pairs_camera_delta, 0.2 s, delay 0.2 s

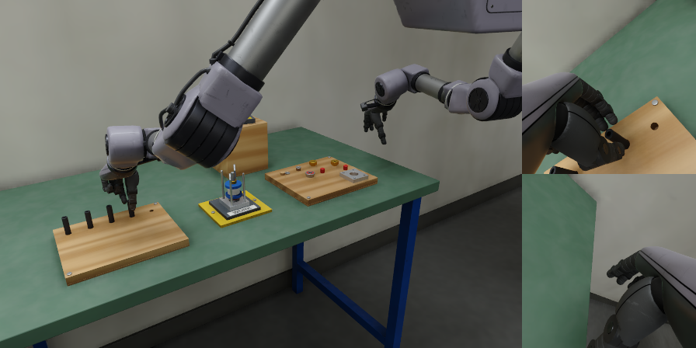R 381 -132 1339, 22 85 48, -17 -45 88, 96, tips 15 -12 123, 26 105 124, 5 106 125, -16 106 122, -40 102 103. L -326 68 1010, -1 89 45, 52 39 -76, 24, tips 15 -28 125, 22 -67 125, 5 -67 125, -11 -40 66, -27 -38 60. Base. Camera 1365, -3 -92 -40

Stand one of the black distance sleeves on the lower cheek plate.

R: position x=+0 y=+0 z=+0 | L: position x=+0 y=+0 z=+0 grip=-12 thumb thumb_x=+0 thumb_y=-7 thumb_z=+0 index index_x=+0 index_y=+6 index_z=+0 middle middle_x=+0 middle_y=+6 middle_z=+0 ring ring_x=+0 ring_y=+0 ring_z=+0 little little_x=+0 little_y=+0 little_z=+0 | base forward=+0 left=+0 turn_left=+0.0
